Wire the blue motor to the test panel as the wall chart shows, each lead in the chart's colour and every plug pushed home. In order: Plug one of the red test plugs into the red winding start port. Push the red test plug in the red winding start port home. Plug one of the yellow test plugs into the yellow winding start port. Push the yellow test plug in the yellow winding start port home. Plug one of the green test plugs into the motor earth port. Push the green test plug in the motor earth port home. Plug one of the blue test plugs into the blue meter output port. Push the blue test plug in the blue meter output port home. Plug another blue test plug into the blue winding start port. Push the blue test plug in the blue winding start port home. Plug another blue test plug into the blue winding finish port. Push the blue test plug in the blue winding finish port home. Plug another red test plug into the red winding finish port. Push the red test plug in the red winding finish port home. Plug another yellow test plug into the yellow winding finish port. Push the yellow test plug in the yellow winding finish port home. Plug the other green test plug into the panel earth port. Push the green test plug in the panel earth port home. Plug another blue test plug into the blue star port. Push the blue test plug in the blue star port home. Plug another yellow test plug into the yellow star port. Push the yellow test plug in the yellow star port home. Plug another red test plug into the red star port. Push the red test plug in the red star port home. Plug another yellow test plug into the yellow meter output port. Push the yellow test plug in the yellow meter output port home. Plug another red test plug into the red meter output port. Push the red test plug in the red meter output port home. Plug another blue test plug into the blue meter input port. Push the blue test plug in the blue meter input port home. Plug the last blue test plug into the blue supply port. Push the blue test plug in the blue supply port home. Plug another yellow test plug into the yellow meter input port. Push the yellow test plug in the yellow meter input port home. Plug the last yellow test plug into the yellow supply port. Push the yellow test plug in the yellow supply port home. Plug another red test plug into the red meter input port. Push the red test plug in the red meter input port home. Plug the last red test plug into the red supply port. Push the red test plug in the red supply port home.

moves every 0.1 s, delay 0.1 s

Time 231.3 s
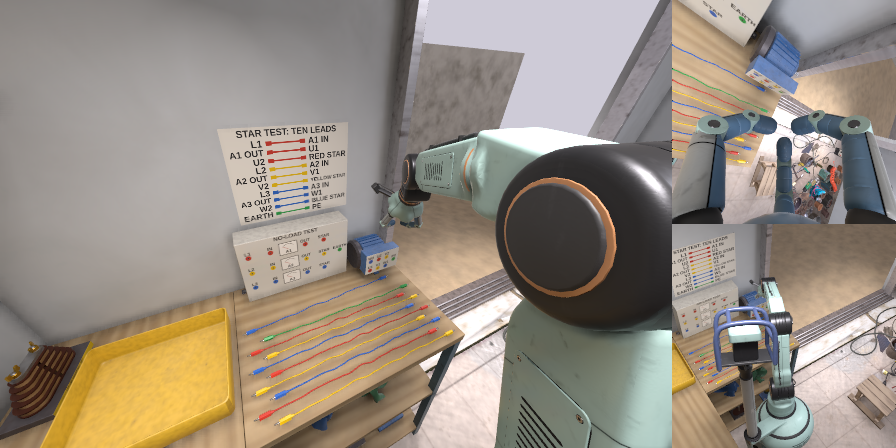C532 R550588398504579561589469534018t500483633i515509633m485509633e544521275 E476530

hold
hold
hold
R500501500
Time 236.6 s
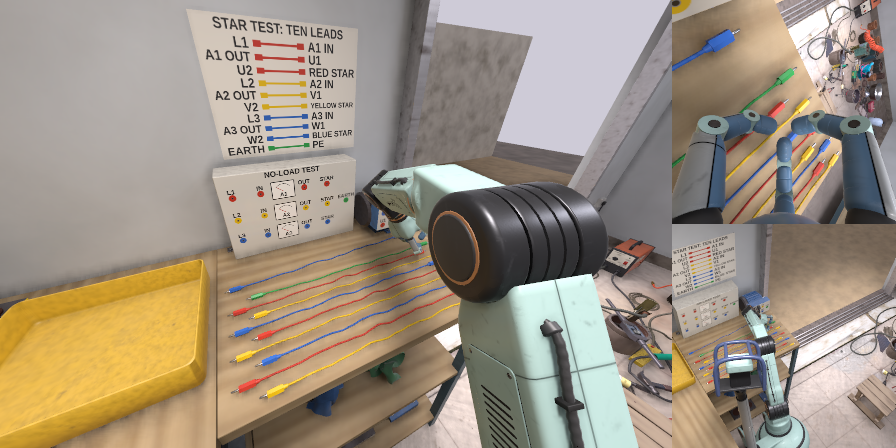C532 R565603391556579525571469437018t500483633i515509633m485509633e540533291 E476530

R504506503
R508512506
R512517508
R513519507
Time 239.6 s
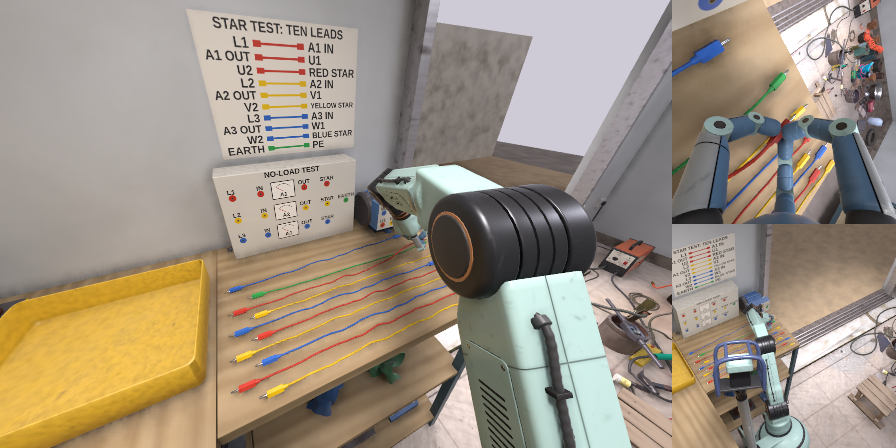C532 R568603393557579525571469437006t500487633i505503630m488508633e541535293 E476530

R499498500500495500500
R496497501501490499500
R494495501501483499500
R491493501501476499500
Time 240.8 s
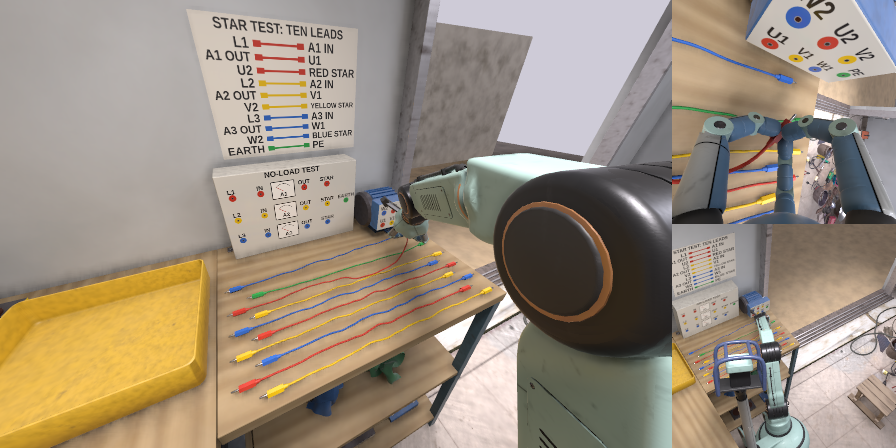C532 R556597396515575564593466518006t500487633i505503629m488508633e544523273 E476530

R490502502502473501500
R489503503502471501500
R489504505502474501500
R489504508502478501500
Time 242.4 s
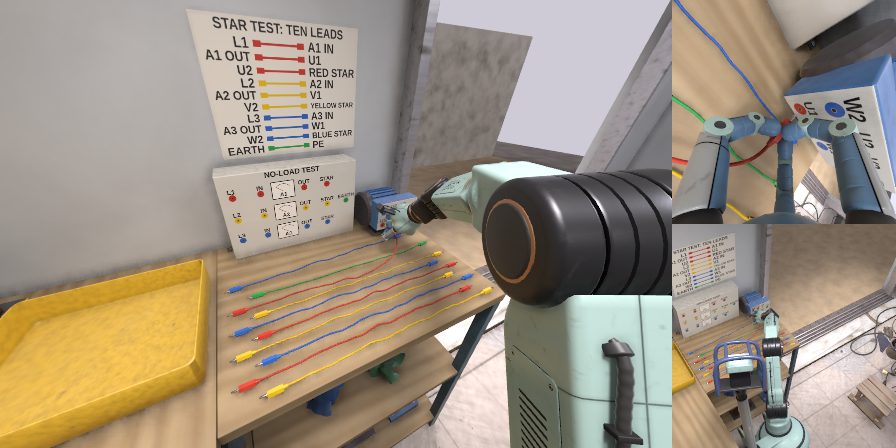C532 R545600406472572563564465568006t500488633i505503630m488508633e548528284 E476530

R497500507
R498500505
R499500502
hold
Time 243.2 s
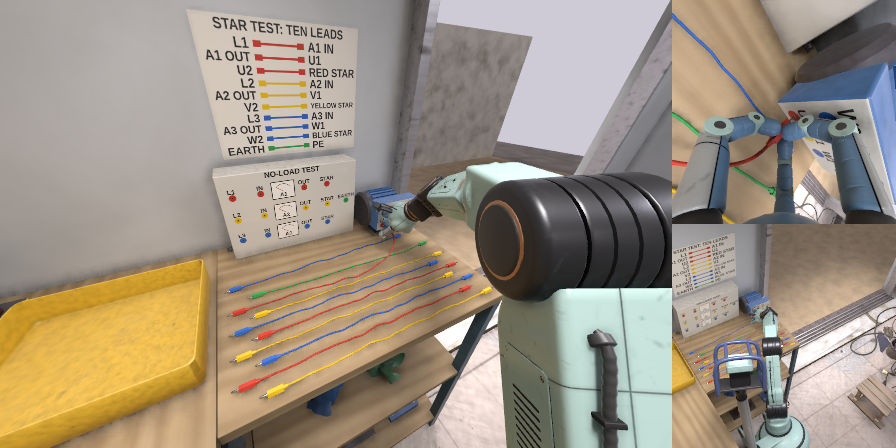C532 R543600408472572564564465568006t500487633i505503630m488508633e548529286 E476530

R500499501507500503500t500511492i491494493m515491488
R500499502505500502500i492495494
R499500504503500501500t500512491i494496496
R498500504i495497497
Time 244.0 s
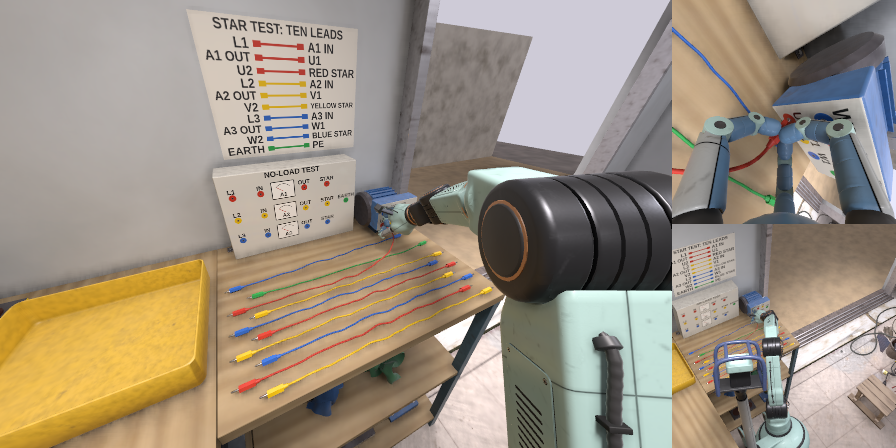C532 R543600409469565569565461565004t500488633i502502627m488508633e548529286 E476530

Rt500509493i497498499m512492490
R499500501t500503498i499499500m504497497
R500500500t500499500i501501500m499501500
R500500499t500497500i503502500m497502500
R501500498t500494500i505503500m495503500
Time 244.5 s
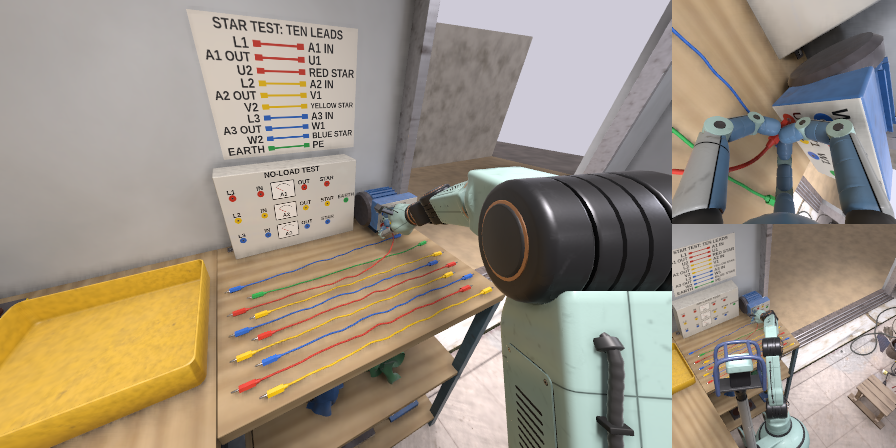C532 R543600409469565569565461565004t500487633i502502627m488508633e549529285 E476530

R502501496499500500500i510505503
R503503493t500497499i509505504m499500499
R503503492498499499500t500500499i508504504
R502502493
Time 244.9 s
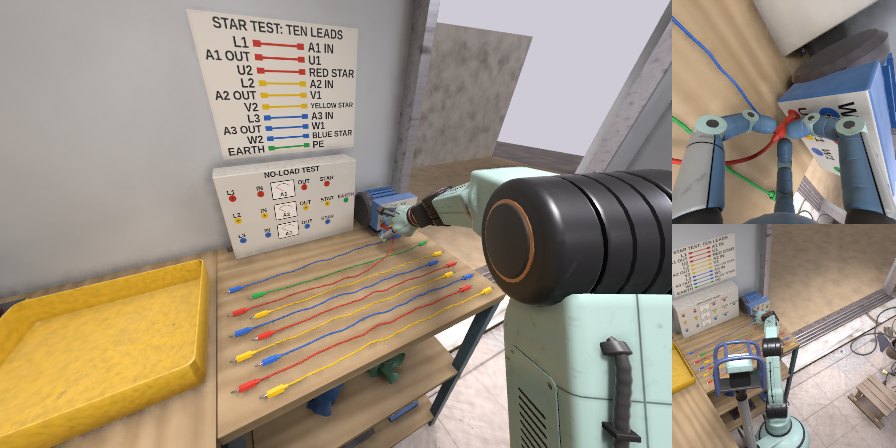C532 R544601407469566569565462566018t500482633i511507630m484510633e549528284 E476530

Ri503501502
Ri502501501
Rm500499500
hold
Rt500505500i496498500m504497500
hold
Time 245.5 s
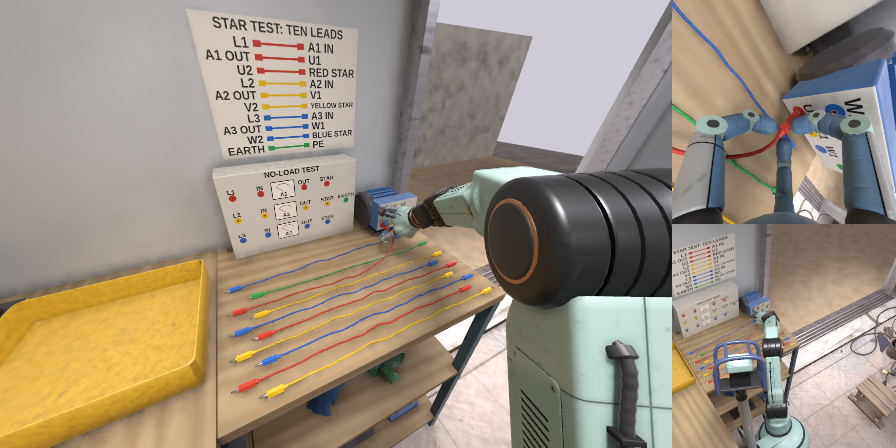C532 R544601406469567568564462567019t500482632i515509632m484509632e549528284 E476530

Rm504498500
Rt500504500i496498500m504498500
Rt500504500i496498500m504498500
Rt500504500i496498500m504498500
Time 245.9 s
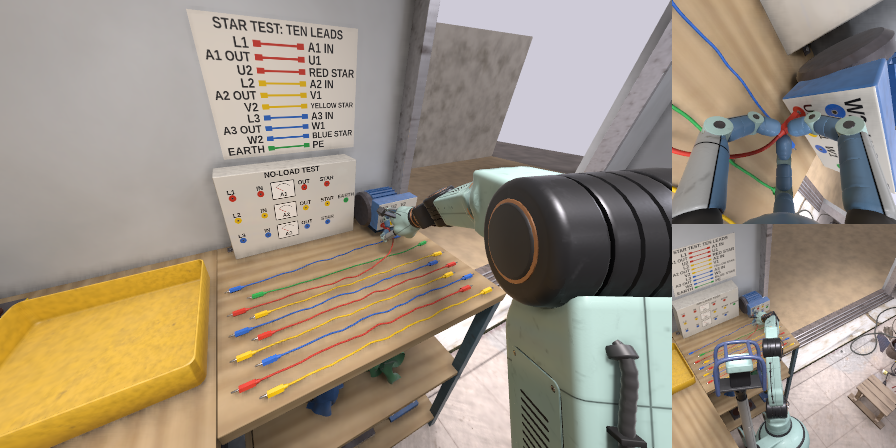C532 R544601406469567568564462567010t500487632i511506632m489507633e549528284 E476530

Rt500500499i500499500m501500500
R500500500t500503497i496497496m506497495
Rt500507494i491495492m510494491
Rt500510493i488493490m513492488
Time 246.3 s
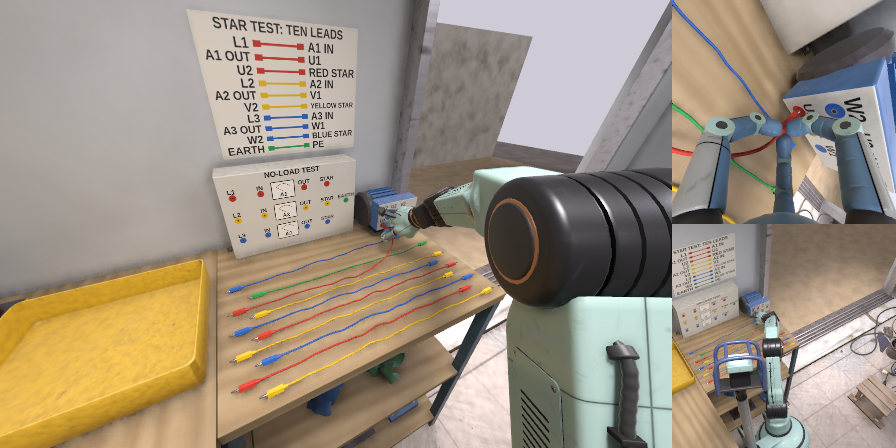C532 R544601406469567568564462567007t500489633i509505632m489506633e549528284 E476530

Ri490495493m513492489
R499501503i493496496
R497500507t500509494i493496497
R496500509
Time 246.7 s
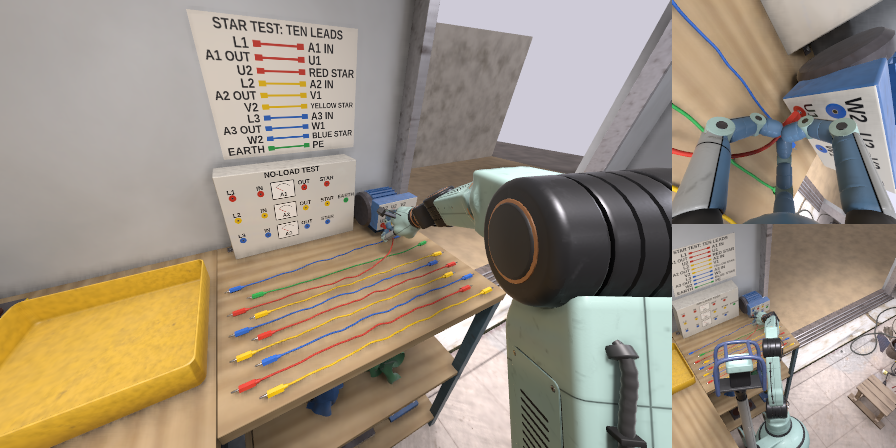C532 R544601406469567568564462567002t500489632i504503627m490506633e549528284 E476530

R495500510i494496497
R495500510
hold
R497501506
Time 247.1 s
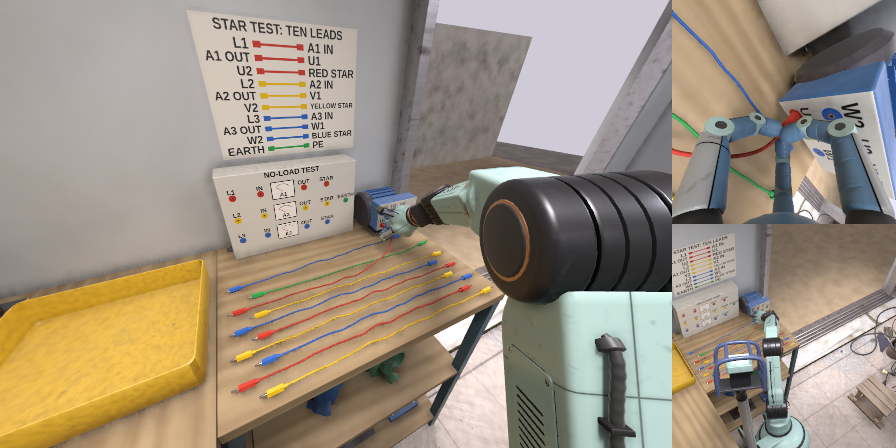C532 R543601408469567567564462567002t500489632i503502627m489505633e548529286 E476530

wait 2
R497501505t500506496i499499500m510496493
R498501504t500499498i506503503m502500497
R499501501t500494500i511506505m497504499
R500501498t500494501i512507506m496504500
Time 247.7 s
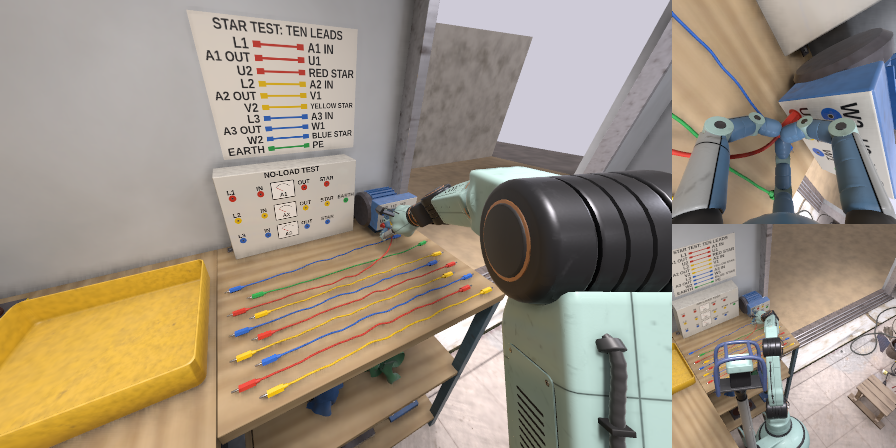C532 R544601408469567568564462567004t500488631i504503627m489505632e549528285 E476530

R501500495i513508507m495504501
R503498494i506504503m497502501
R504495491500501500500i501501500
R505492490499502500500
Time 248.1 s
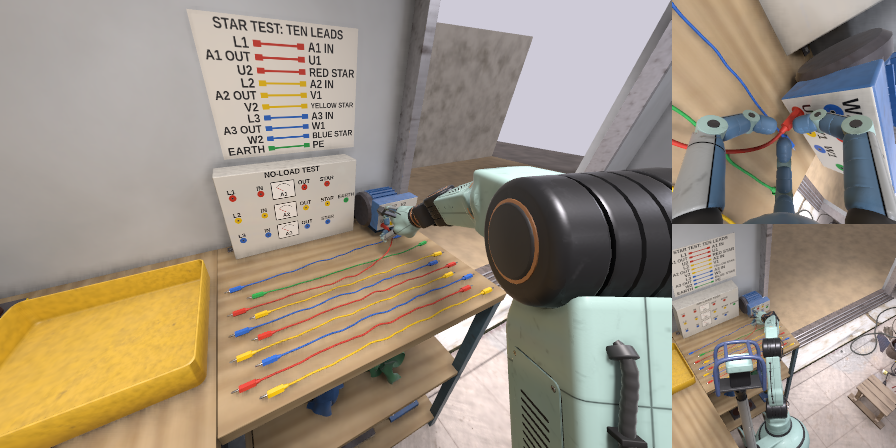C532 R545600405469567568564462567021t500482633i517510633m484509633e549528284 E476530

R507489489499507499500
R509488490498513499500
R510491491497519499500
R512494494497524499500
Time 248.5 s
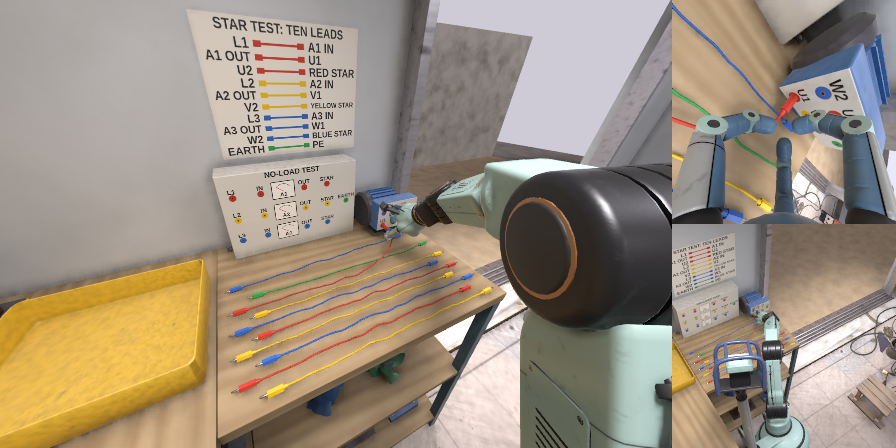C532 R548596401479568570573463558020t500482633i516509632m484509633e547524277 E476530

R514496495498525500500
R516498495498525500500
R517500494497525500500
R520502494497526500500
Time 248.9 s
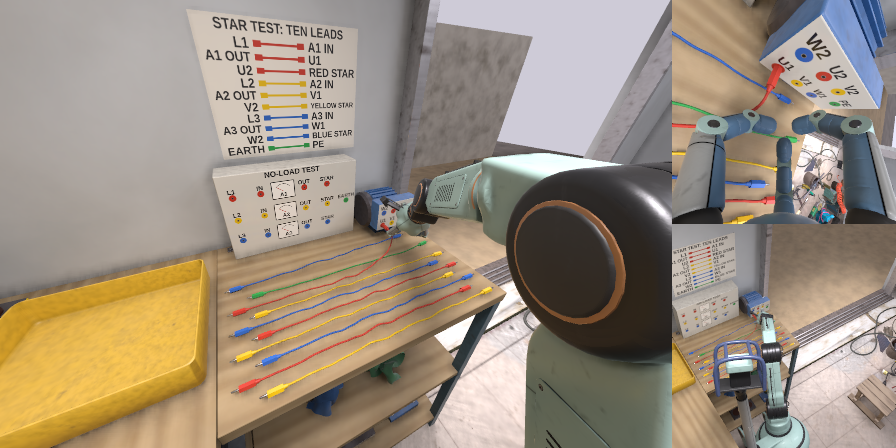C532 R555594398505571570589465529020t500482633i515509632m484509633e545523272 E476530

R523504493497528500500
R525506492497531501500
R525507491497532501500
R524509492497532501500
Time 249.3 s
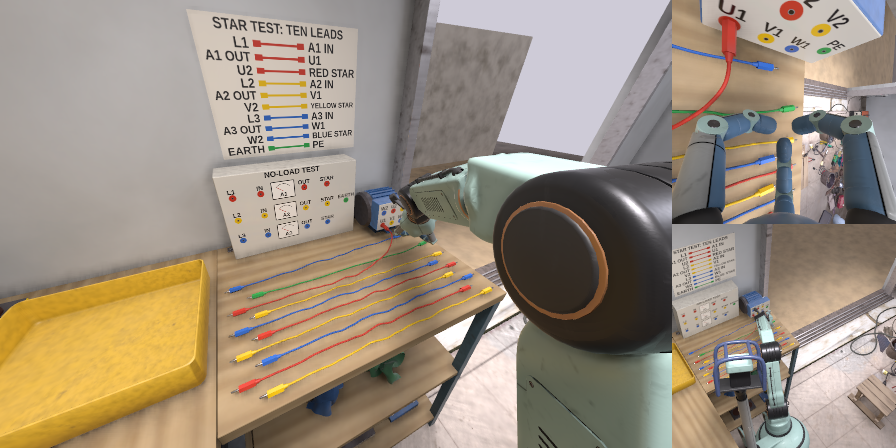C532 R566596395531574560594467491020t500482633i515509632m484509633e544523274 E476530

R522511492497532501500
R518512493497531502500
R514511494498528502500
R509509496498521501500
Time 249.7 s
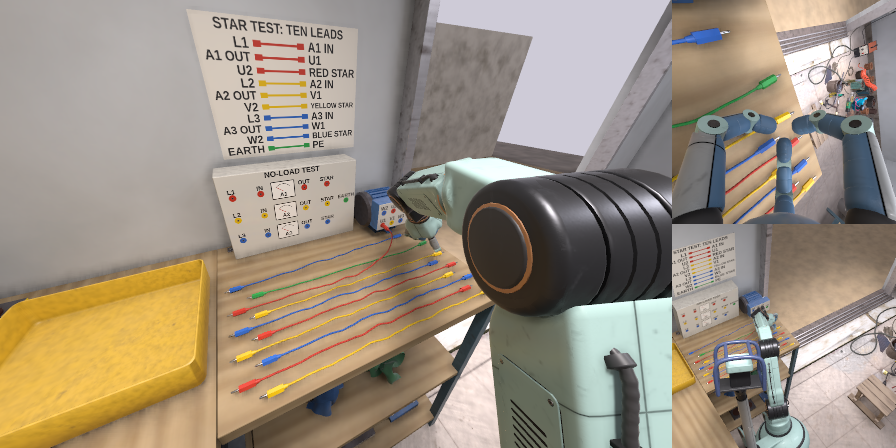C532 R575601391552577537582469451020t500482633i515509632m484509633e544528283 E476530

R505506498498514501500
R502503499499508501500
hold
R500500500
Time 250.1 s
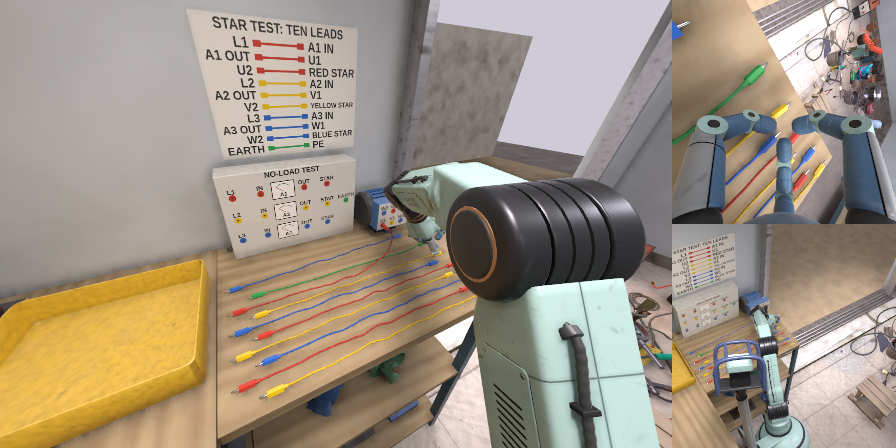C532 R577603390556579526572469437020t500482633i515509632m484509633e544532289 E476530

hold
R501501500t500499500i501500500m499500500
R506504502500501500500
R512509504500503500500
R517514507500504500500
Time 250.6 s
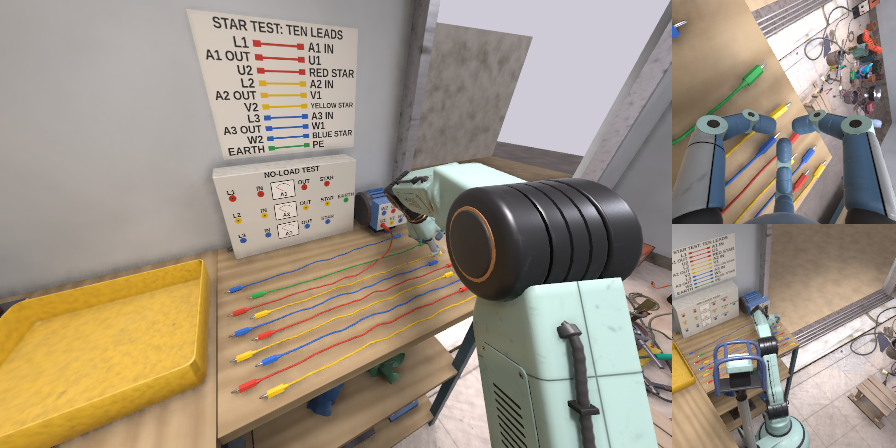C532 R578604390556579525571469437021t500482633i516509632m484509633e544532290 E476530

R521517508500505500500
R518518507500504500500
R511516504
R501512500
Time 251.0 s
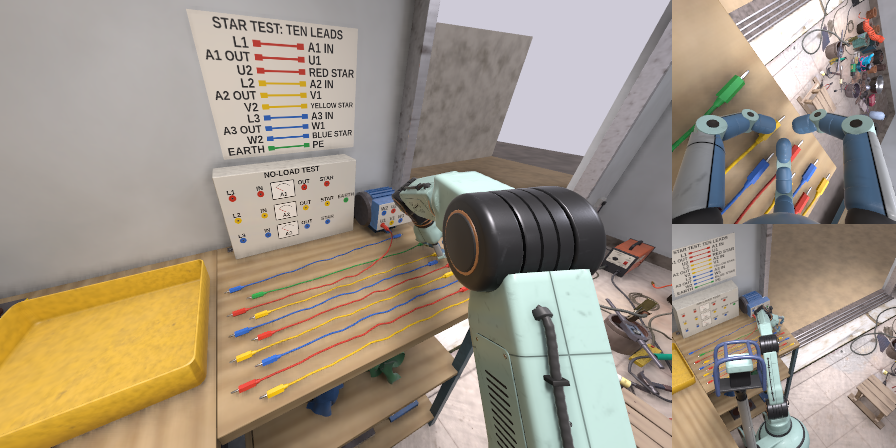C532 R586611393558579521567469433022t500481633i516509633m483509633e546536296 E476530

R495508497
R493505498
R495504499
R498504499500501500500t500499500
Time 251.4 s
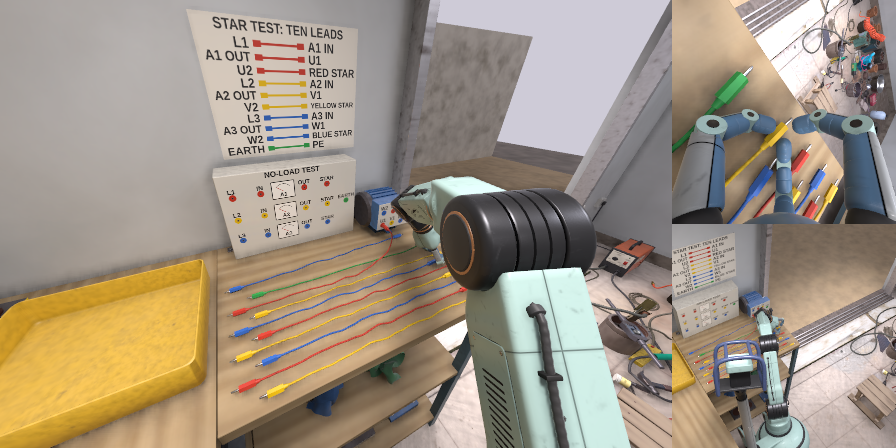C532 R585614393558579522567469432021t500482633i516509633m484510633e546537297 E476530

hold
Rt500498500
hold
Rt500503501i496498500m503497500
Rt500504501
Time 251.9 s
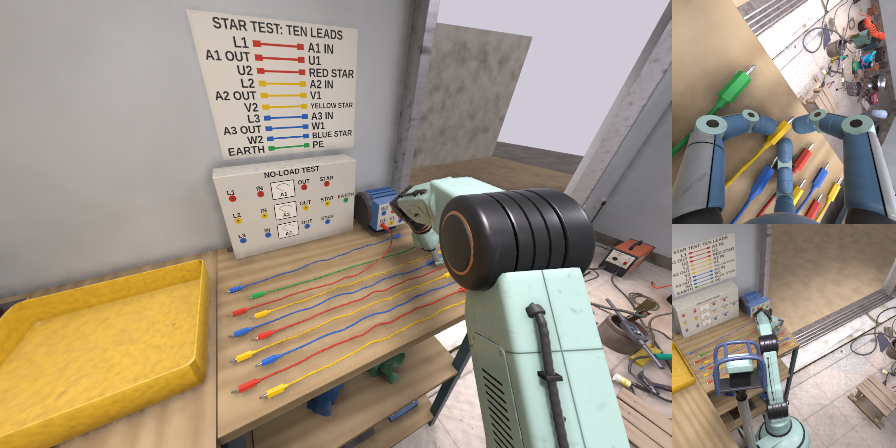C532 R585615393558579521566470432020t500482631i516509633m485510632e546537297 E476530

Ri496498500m503497500
Rt500504500i496497500m503497500
Rt500504500i496497500m503497500
Rt500499500i496497500m499499500
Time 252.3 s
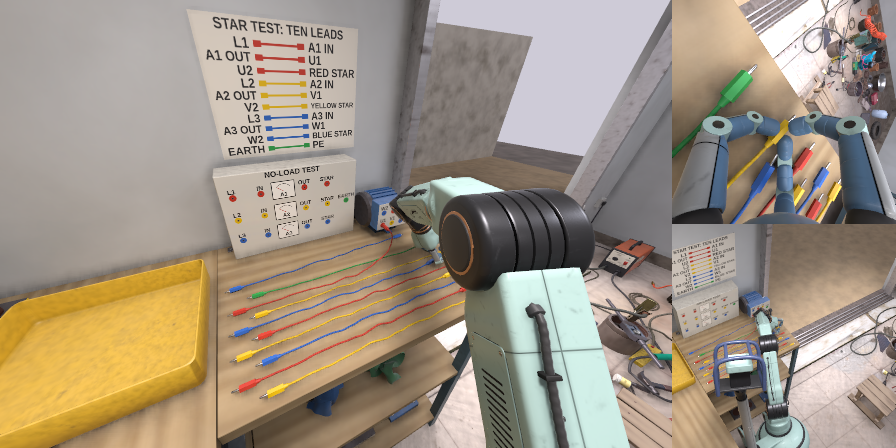C532 R585615393558579521567470432011t500486633i512507633m488508633e546537297 E476530

Ri495498500
Ri495498500
Rt500502500i499500499m502498499
Rt500504498i496498497m505496497
Rt500505498
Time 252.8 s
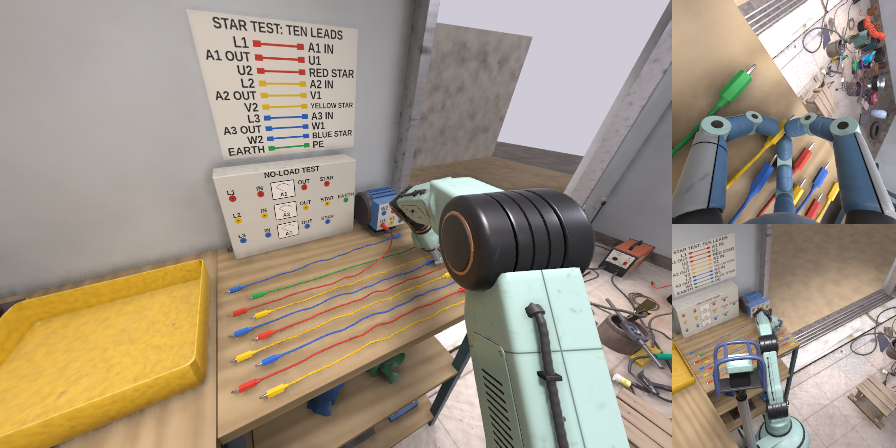C532 R585615393558579521566470432009t500486632i508504633m488508633e546537297 E476530

R500499500t500504498i496498497
R500495500
R498485499t500503498i499500500
R495476498i502501502m503496497
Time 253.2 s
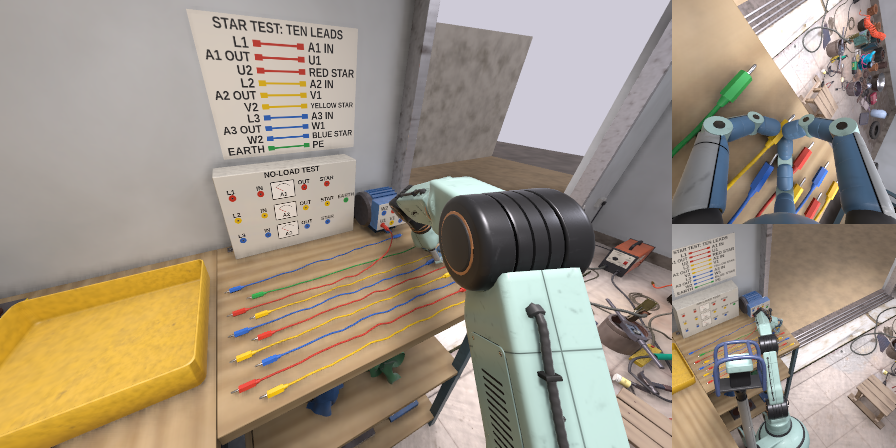C532 R584614393558579521566469432007t500487633i506503630m488508633e546537297 E476530

R493474498
R494479498
R497488499
R499495500
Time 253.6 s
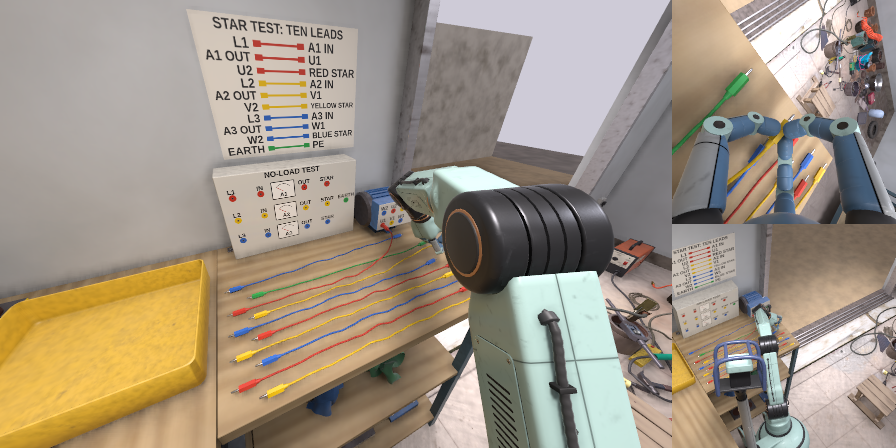C532 R582604392558579521566469432007t500487633i507504632m489508633e545534294 E476530

hold
hold
hold
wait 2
R498499500501495500500
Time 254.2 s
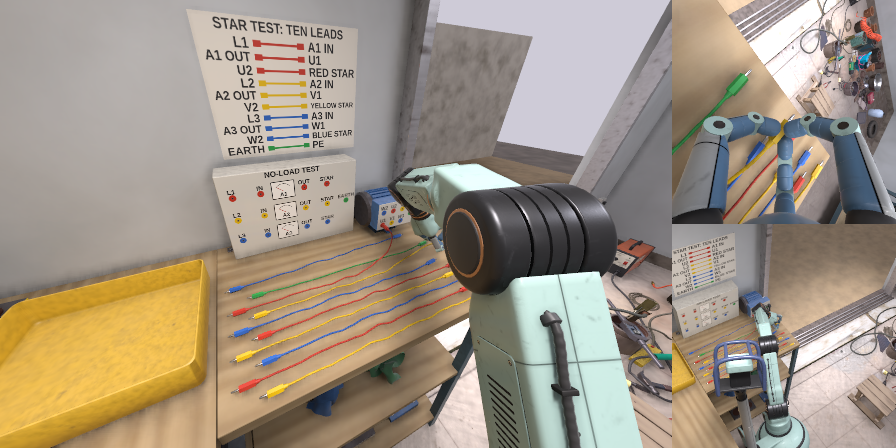C532 R582603392558579521566469432008t500487633i508504632m489508633e545534294 E476530

R495497501502490500500
R492493502504483501500
R489491505505476502500
R487491505506472503500i499500500m504495497
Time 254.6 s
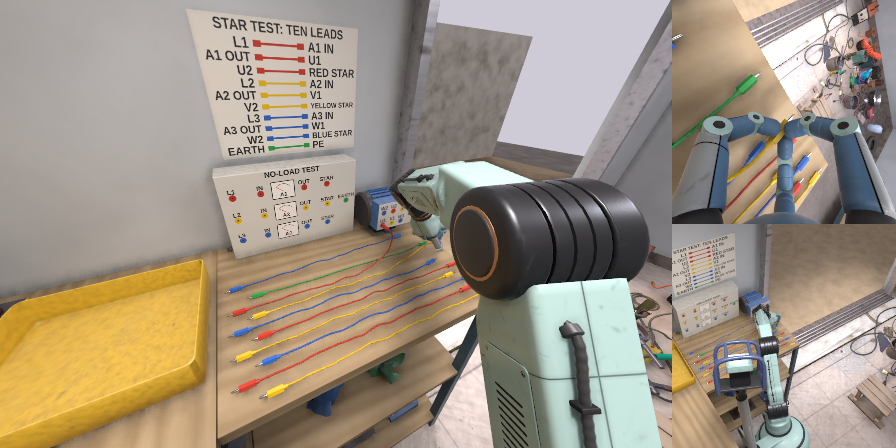C532 R580601393554578532576471442008t500487633i508504632m489508633e545531288 E476530

R486492505506470504500t500504497m504495496
R486494505506471505500i498499499
R487495505505471505500
R488496505504473505500
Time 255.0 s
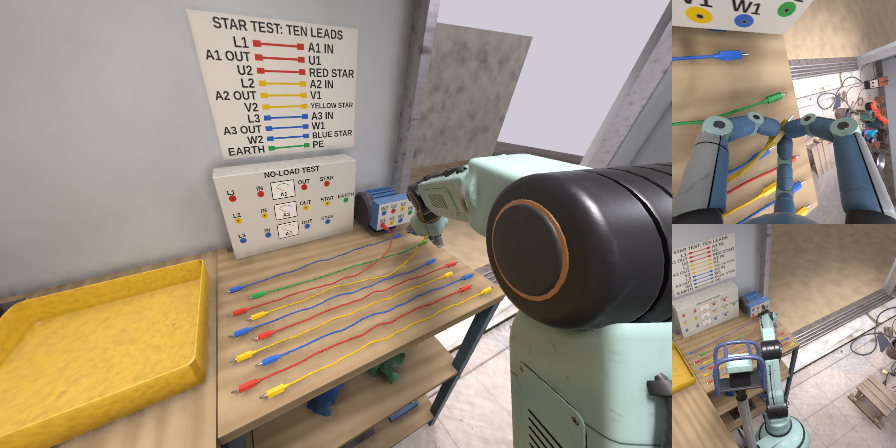C532 R573598396530576557595479477007t500487632i507504632m489508633e546525277 E476530

R489497505504475505500
R489499506504476506500
R487501506503473507500
R486502507502471507500
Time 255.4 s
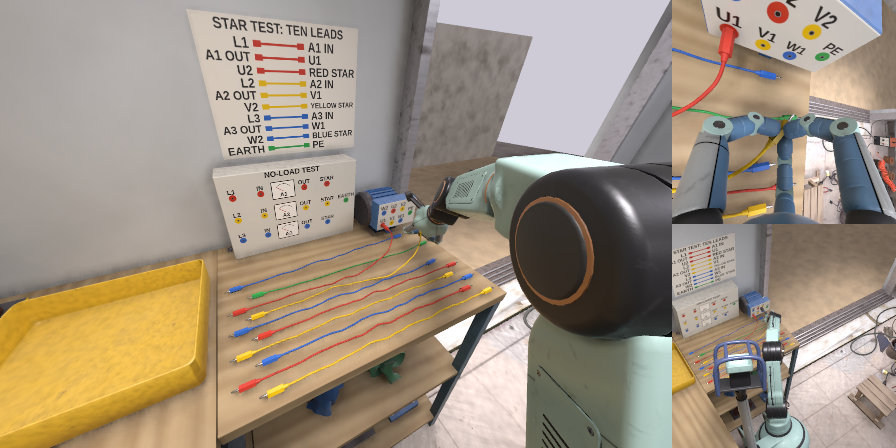C532 R567597398501574567598486514007t500487632i507504632m489508633e548524275 E476530

R485503508503470508500
R485505509502471508500
R486506511501476507500
R488506512500482505500
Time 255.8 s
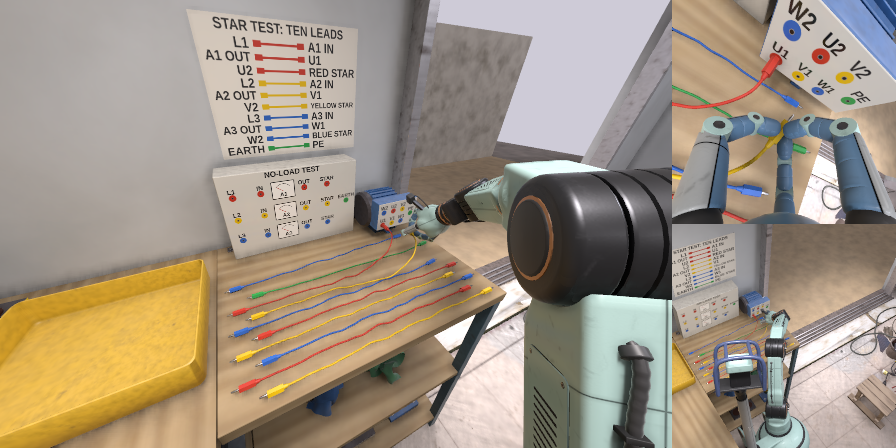C532 R560599401466571562585494553007t500487632i507504632m489508633e553528284 E476530

R492504510500490503500
R495502507i500500501
R497501504
Rt500503498m504496497
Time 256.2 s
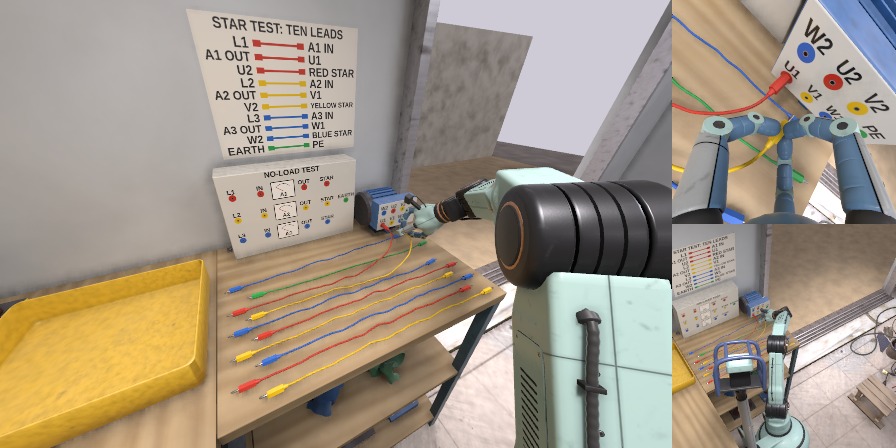C532 R556600405453569555575498567007t500487632i507504632m488508633e557533292 E476530

hold
Ri501500500
R500500501
R498500504501499500500
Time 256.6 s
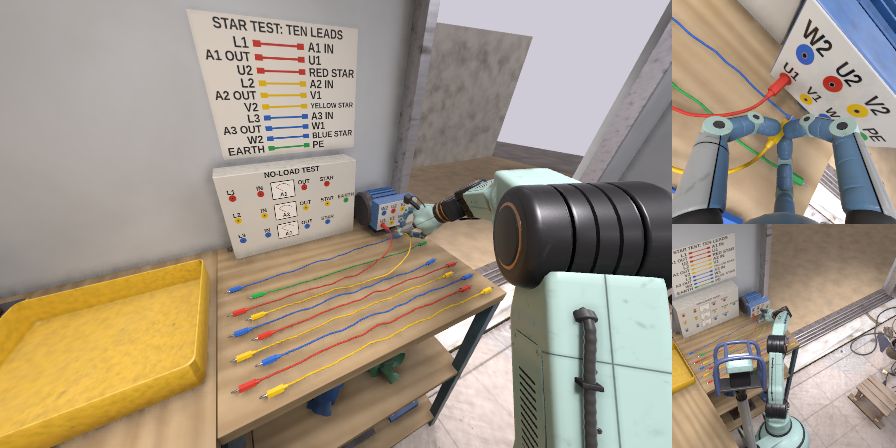C532 R555601405453569555575498567007t500487633i507504632m488508633e557533292 E476530

R497500508
R496500511501499501500
R495500512502499501500
R495500510
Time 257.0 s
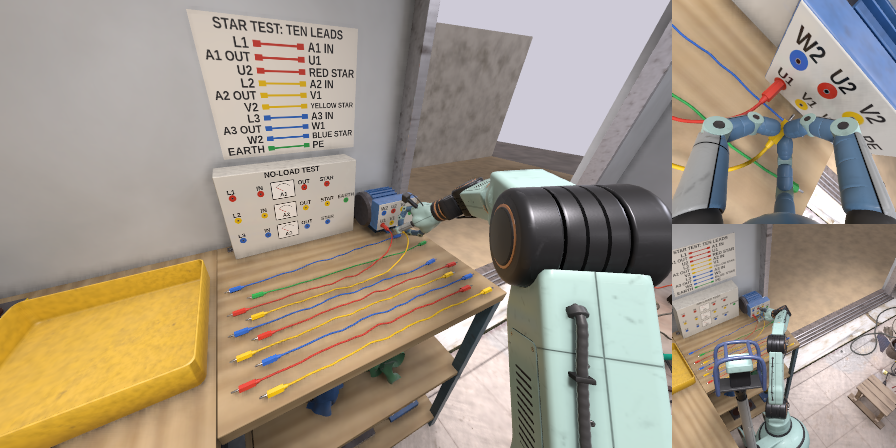C532 R554600408452568555574497568008t500487633i508504632m489508633e557534294 E476530

R496499508
R498500506
R499500505
R499500503t500502498i499500499m503496498
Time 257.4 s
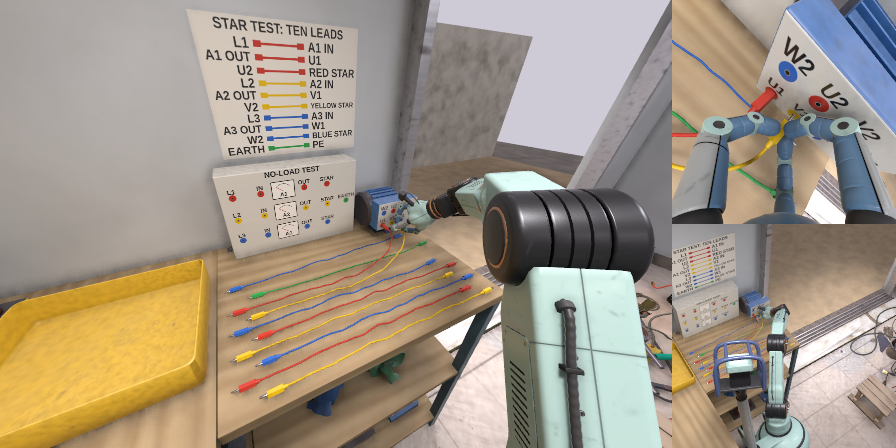C532 R553600412451567556573497568008t500487633i508504632m489508633e557536297 E476530

hold
Rt500503498m503496497
hold
R499500500501501500500t500505497i497498498m505496496
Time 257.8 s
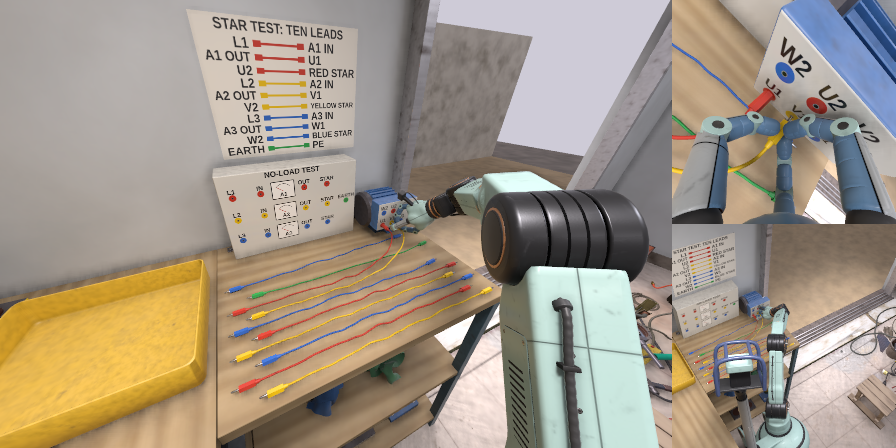C532 R552600413451567556573497568007t500486632i507504631m488507633e557537297 E476530

R500500500505502502500t500508495i494496496m509493493
R500500501509502504500t500511492i490494491m514491488
R500500502509503504500t500510493i493496494m512491489
R500500502507503503500i496498497m511492490
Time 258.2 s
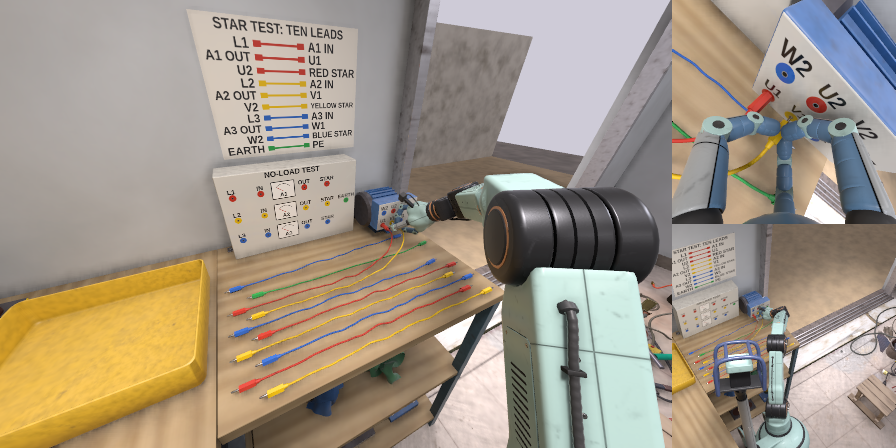C532 R552600413451561561575494566005t500487632i504502629m488507633e557535296 E476530

R499499503504501502500i497498500m513491489
R499499505t500512492i496498500m514490488
Rt500512491i496498499m515490487
hold
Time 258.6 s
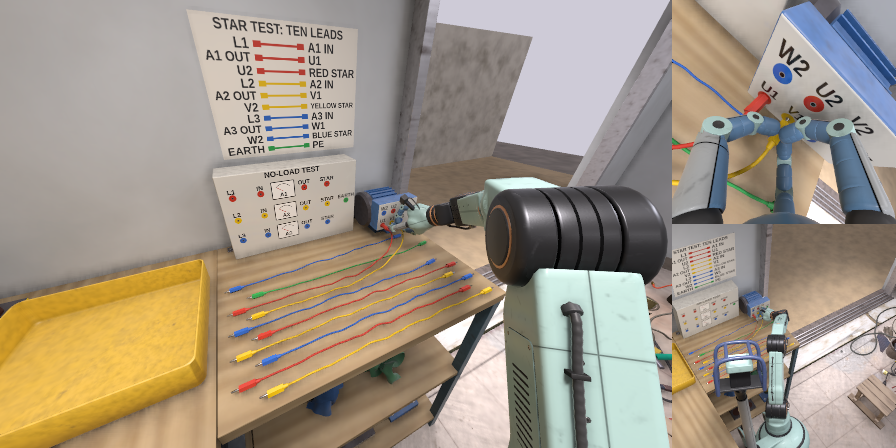C532 R552600414450556566577492564004t500487633i502501627m488507633e557535295 E476530

Rt500513490i497498499m515489486
hold
Rt500509493i498499500m511492491
Rt500503498i499500500m504498498
R500500500t500499500i501501500m499501500
R500500499t500496500i503502500m497502500
R501500498499500499500t500494500i505503501m495502500
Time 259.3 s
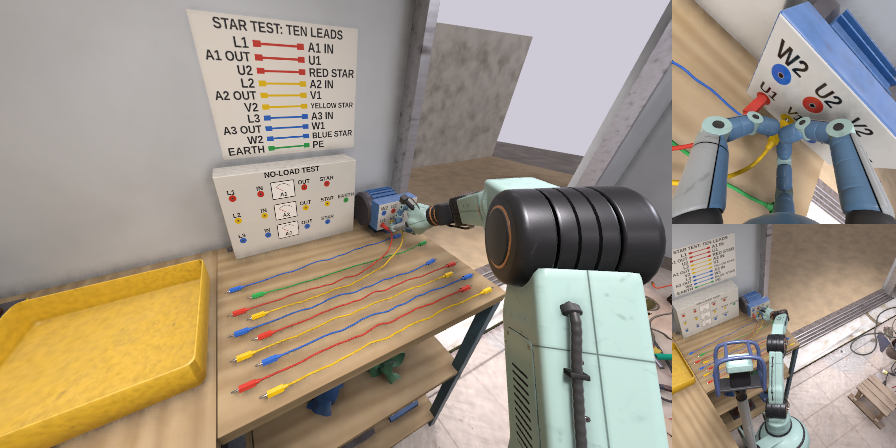C532 R552600414450556566577492564005t500486633i502501627m488508633e557535295 E476530

R502501495497498498500
R503502491496496497500t500498500i504502501m499501500
R503502490495495497500i505503502
R502501492495495498500t500501500i506503503m501500500
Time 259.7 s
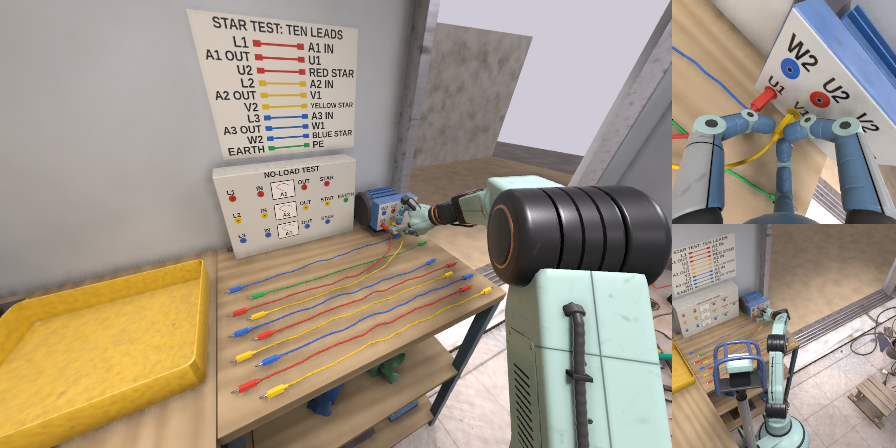C532 R553601411450560562574493567015t500481633i507504628m484509633e557535295 E476530

R501501496497497499500i506503504
Ri505503503
R500500500
hold
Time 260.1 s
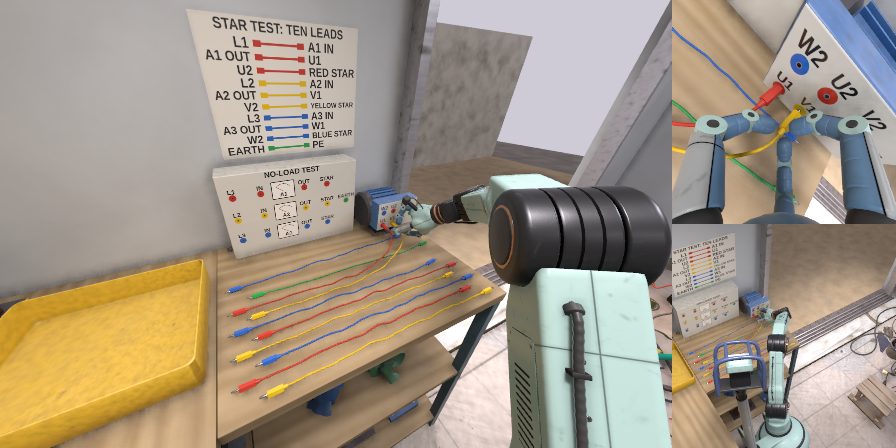C532 R553601409448563558571494570019t500482633i514508632m485509633e558535295 E476530

Rt500506500i497498501m505497500
hold
hold
Rt500505500i496497500m505497500
Rt500505500i495498500m505497500
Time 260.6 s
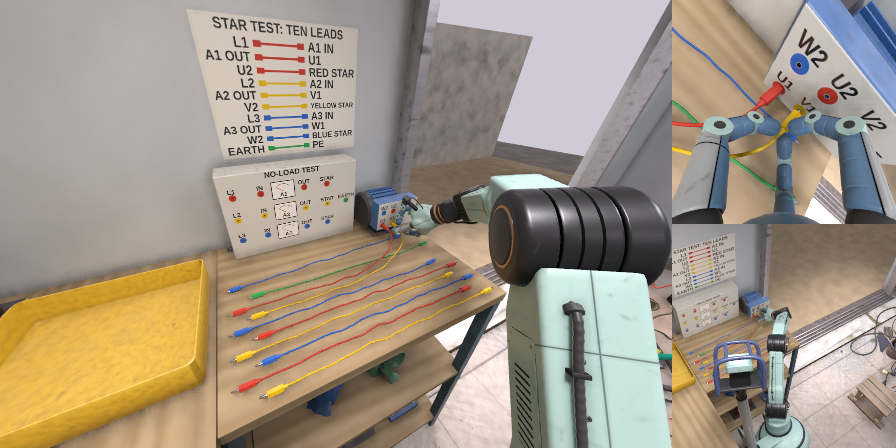C532 R553601409448563558571494570010t500487633i512507633m489507633e558535295 E476530

Rt500505500i495498500
Rt500501499i499500499m502498498
Rt500505496i494497495m508495494
hold
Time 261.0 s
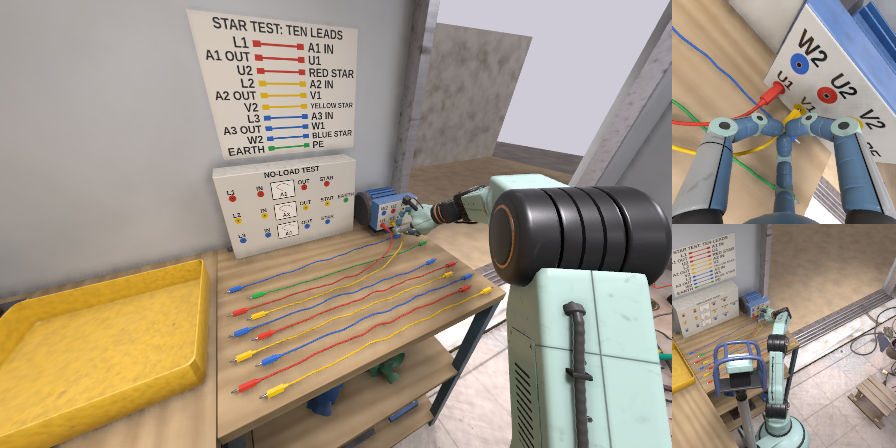C532 R553601409448563558571494570005t500490634i509505633m490506635e558535295 E476530

R499501503i494496496
R497501505t500506496i494496497m509494493
R496500507
R495500509
R495501510t500508496i496497497m511494493
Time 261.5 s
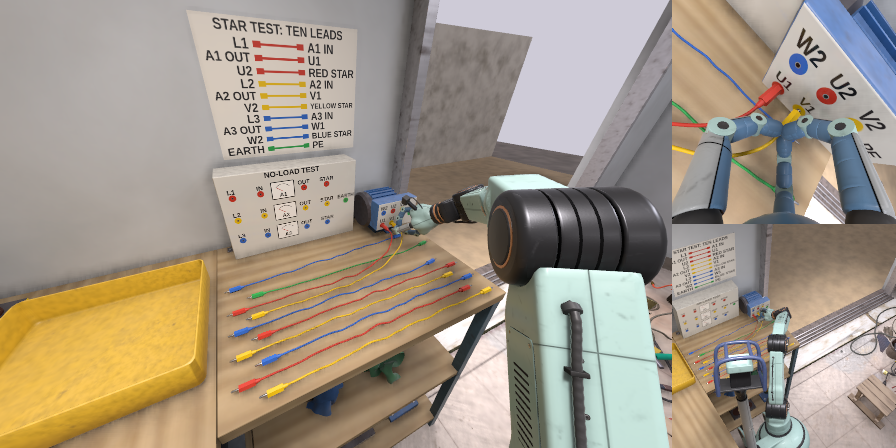C532 R553601410448563558571494570002t500490633i505503630m490506634e558535296 E476530

R495502509i495497497m512493492
hold
hold
R496502506t500509495i495497496m512493491
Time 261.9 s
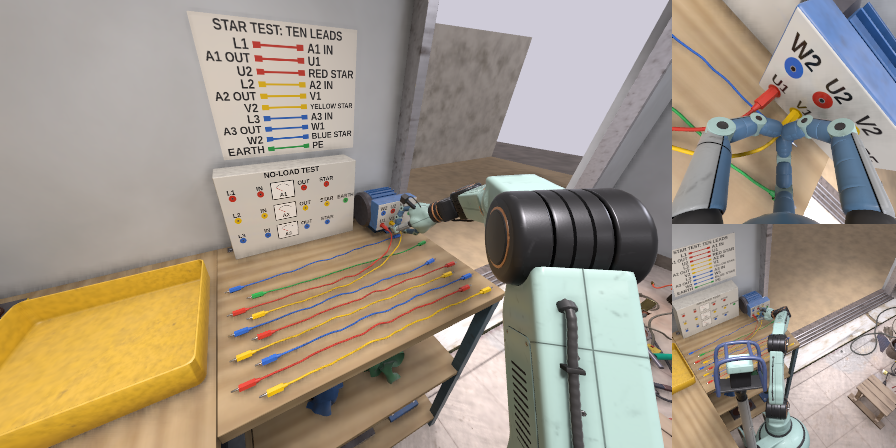C532 R553601412448563558571494570002t500490632i504503630m490506634e558536297 E476530

R497502505t500505497i499499499m508496494
R498502502t500497499i506503501m500500497
R499502499t500493500i510506503m495503499
R501501496t500492501i511506504m494503499
R503500493i511506504m494503500
